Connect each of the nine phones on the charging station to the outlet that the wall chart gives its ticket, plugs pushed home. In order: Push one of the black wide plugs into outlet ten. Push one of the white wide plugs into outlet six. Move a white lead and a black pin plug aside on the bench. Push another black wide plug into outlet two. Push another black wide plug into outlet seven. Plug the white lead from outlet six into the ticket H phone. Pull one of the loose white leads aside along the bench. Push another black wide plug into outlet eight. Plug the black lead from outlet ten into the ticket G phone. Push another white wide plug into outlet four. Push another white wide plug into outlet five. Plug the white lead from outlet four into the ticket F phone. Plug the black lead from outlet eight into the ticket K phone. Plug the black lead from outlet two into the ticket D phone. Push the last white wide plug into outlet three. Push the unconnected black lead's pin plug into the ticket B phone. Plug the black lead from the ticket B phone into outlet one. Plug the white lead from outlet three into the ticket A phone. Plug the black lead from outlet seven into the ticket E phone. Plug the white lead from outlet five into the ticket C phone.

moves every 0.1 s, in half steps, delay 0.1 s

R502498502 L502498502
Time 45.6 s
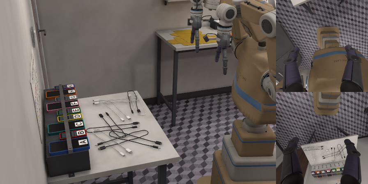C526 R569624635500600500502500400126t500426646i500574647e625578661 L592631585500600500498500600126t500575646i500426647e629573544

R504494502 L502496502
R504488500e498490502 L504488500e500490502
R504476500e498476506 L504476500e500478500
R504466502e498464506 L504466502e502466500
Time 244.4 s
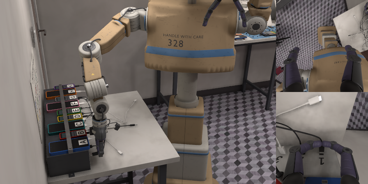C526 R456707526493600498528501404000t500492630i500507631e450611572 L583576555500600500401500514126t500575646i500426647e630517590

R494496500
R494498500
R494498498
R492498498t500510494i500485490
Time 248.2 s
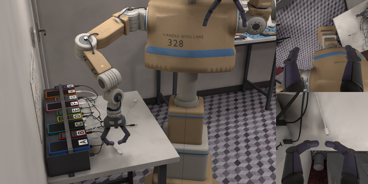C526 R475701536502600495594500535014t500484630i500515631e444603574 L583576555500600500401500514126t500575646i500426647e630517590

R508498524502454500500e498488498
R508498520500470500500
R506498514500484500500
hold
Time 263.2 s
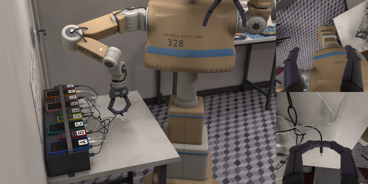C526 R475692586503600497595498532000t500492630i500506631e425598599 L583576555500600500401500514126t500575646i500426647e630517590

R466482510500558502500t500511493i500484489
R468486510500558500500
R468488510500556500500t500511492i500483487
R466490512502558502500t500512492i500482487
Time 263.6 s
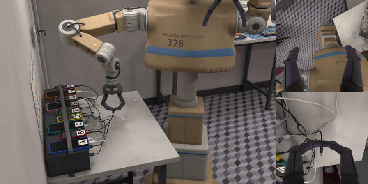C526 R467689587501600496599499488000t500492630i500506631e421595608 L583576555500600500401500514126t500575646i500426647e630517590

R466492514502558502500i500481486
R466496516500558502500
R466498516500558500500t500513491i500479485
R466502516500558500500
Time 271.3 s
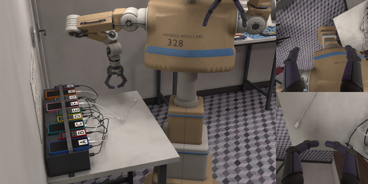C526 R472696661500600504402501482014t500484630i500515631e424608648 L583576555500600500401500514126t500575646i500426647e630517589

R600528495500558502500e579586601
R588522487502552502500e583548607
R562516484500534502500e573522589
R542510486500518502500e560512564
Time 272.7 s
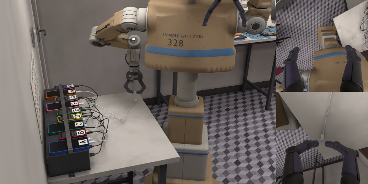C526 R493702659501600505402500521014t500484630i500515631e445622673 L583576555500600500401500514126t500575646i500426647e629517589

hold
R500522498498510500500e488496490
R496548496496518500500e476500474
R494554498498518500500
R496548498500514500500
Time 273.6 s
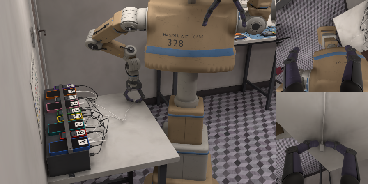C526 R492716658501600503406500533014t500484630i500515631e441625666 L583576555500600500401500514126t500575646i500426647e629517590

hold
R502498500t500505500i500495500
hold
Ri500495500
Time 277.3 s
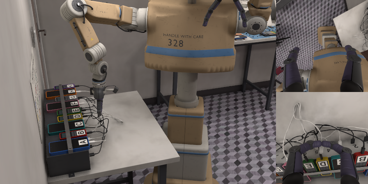C526 R454687570497600500512501401000t500492630i500506631e435568586 L583576555500600500401500514126t500575646i500426647e630517590

R484518442498468500500t500515490i500478483
R484514462498482500500e500520492
R486508478t500516489i500477482e492520502
R492502492498498500500t500516488i500476480
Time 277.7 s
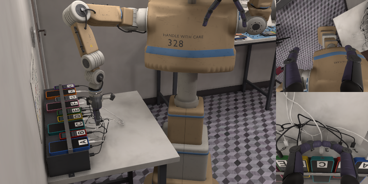C526 R450691561497600500527501404000t500492631i500506632e437572582 L583576555500600500401500514126t500575646i500426647e630517590

hold
Rt500517487i500474479
hold
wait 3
R502496504
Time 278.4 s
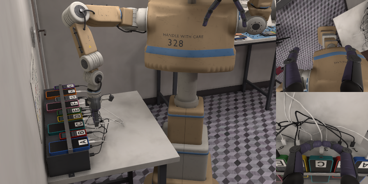C526 R450691560497600499528500404000t500492631i500506632e436572583 L583576555500600500401500514126t500575646i500426647e630517590

hold
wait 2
R500496500
R496496498
R492498496
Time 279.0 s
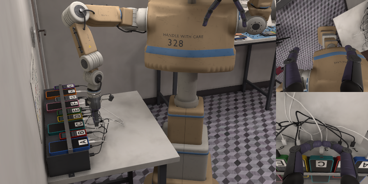C526 R450691560497600499528500404000t500492631i500506632e436572583 L583576555500600500401500514126t500575646i500426647e630517590

R492498496
R492496498
R492496500
R494496500
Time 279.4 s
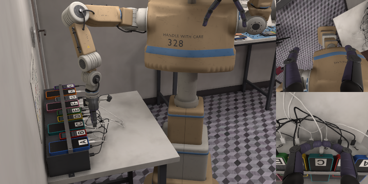C526 R447691559497600499528500404000t500492631i500506632e435572584 L583576555500600500401500514126t500575646i500426647e630517590

R494496500
R494492500
R492490500
R490490500
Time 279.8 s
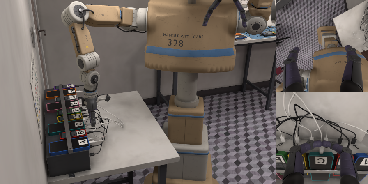C526 R446691559498600499528500404000t500492631i500506632e435572584 L583576555500600500401500514126t500575646i500426647e630517590

R486490498
R482492496t500518486i500473477
R480494496
hold
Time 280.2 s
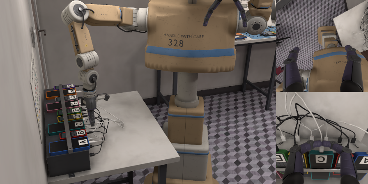C526 R445690559498600499528500404000t500492631i500506632e434572585 L584576555500600500401500514126t500575646i500426647e630517590

hold
R494496500i500473477
R500496502t500511491i500482485
R502496502t500500496i500497494
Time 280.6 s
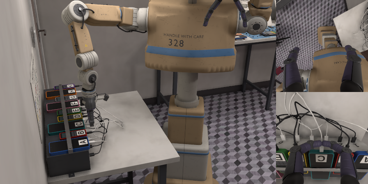C526 R445690559498600499528500404000t500492631i500506632e435572585 L583576555500600500401500514126t500575646i500426647e630517589

R504494502t500493499i500508498
R508480504t500492499i500509498
R514464506t500492501i500510500
R530454508t500497500i500505501
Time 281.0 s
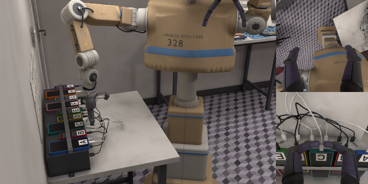C526 R446687559497600499528500404012t500485630i500514630e435569586 L583576555500600500401500514126t500575646i500426647e630517590

R548448508
R568444509t500501500i500500501
R582442509t500495500i500505500e526470486
R588440509t500483501i500517501e522478486
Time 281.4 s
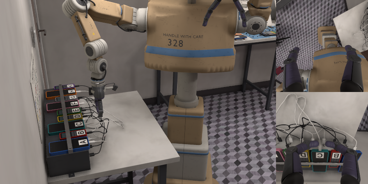C526 R460675561497600498528499404016t500484630i500516631e438561585 L583576555500600500401500514126t500575646i500426647e630517590

R586440505t500480506i500522508e526480482
R578442499t500483508e528482480
R566446494502500500500e528482482
R548456494e520488488
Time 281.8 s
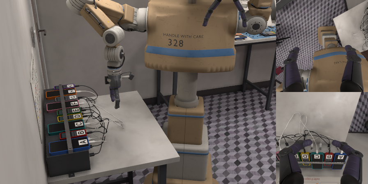C526 R476663561497600499528500404058t500462637i500537638e444556582 L583576555500600500401500514126t500575646i500426647e630517589

R532468494e510496494
R518482498e504502496
hold
R502498502
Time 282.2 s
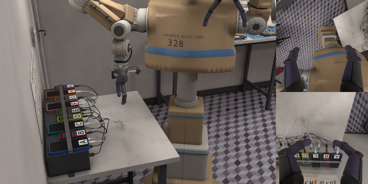C526 R480659560497600499528500404059t500462638i500538639e445555581 L583576555500600500401500514126t500575646i500426647e629517590

hold
hold
hold
hold
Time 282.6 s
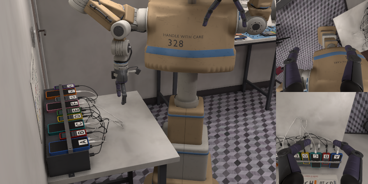C526 R480659560497600499528500404060t500462638i500538639e445556581 L583576555500600500401500514126t500575646i500426647e629517590

hold
hold
hold
hold
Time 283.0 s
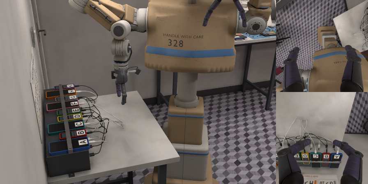C526 R480659560497600499528500404060t500462638i500538639e445556581 L583576555500600500401500514126t500575646i500426647e629517590

done
